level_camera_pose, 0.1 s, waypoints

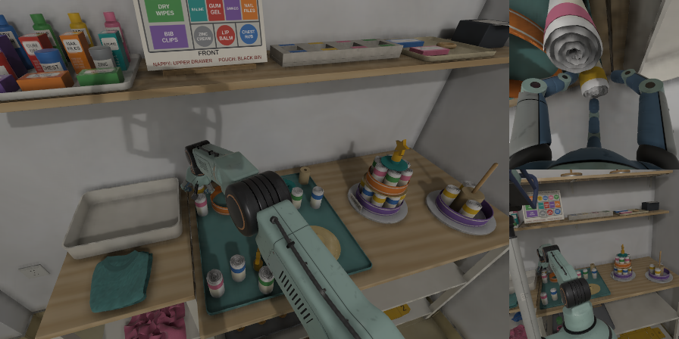R -223 644 700, -22 89 40, -82 -39 43, 55, tips 0 -36 146, 31 18 146, -30 18 146. Base. Camera 729, 0 63 78, 100 0 0
R444661425478589540418461543055t500500500i500500500m500500500 B500500500

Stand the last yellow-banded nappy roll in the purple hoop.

R444663425478589540418461543047t500504500i496498500m504498500
